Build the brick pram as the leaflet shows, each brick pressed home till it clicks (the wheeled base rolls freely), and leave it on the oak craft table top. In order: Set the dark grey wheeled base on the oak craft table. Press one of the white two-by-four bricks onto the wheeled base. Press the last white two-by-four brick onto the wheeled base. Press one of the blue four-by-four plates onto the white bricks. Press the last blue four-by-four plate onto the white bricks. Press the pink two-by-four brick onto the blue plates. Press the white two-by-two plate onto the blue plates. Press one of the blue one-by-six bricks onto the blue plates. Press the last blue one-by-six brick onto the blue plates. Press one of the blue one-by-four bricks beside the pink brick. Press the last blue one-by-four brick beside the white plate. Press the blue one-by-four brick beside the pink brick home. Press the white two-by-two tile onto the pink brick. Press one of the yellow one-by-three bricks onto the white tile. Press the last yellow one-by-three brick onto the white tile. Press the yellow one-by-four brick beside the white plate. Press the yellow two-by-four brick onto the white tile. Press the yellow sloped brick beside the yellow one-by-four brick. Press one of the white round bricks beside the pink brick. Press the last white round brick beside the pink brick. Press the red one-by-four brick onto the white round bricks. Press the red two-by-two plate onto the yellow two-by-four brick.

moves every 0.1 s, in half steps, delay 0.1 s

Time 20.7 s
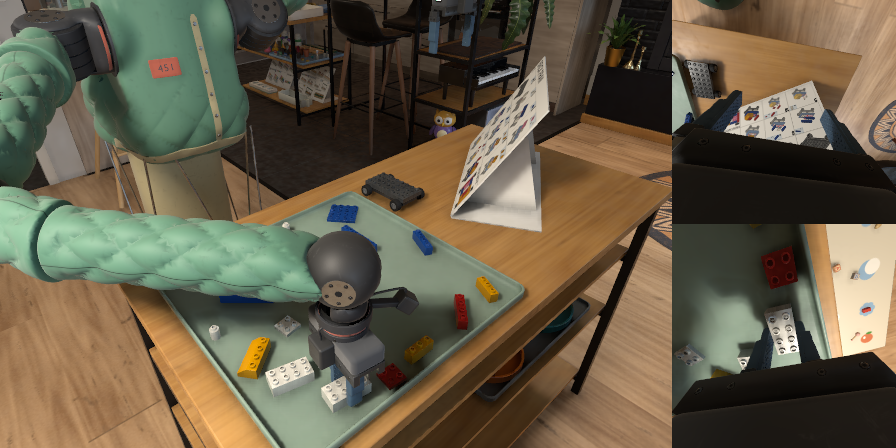C534 R500637349500600500553500415031e376572374 L571568550500600500582500558110e522485665

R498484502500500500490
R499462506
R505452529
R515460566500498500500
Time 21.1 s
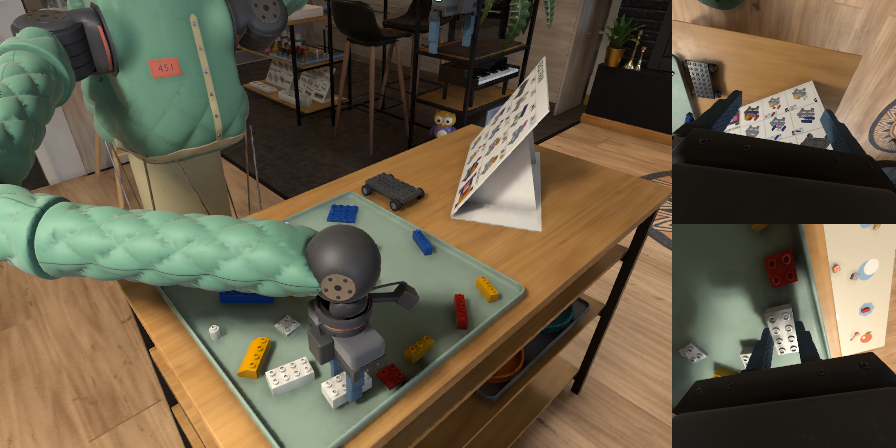C534 R500634349500600500553500415031e375571373 L571568550500600500582500558110e522485665

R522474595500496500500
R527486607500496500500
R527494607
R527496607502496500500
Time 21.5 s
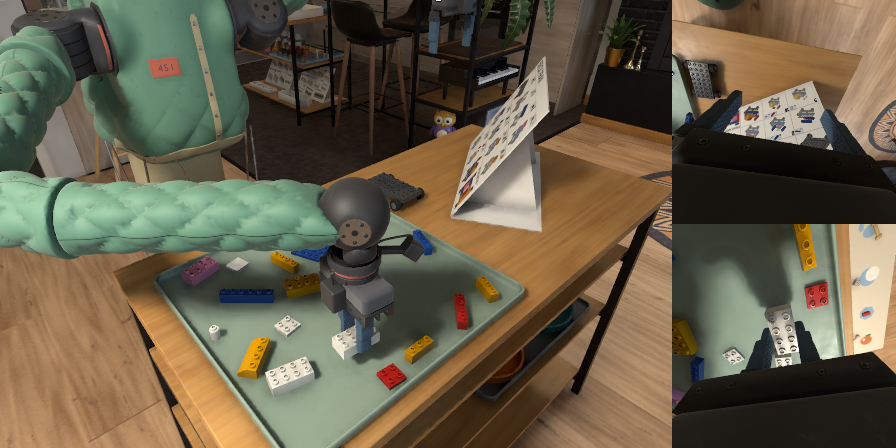C534 R505628367500600500554499416030e378569374 L571568550500600500582500558110e522485665

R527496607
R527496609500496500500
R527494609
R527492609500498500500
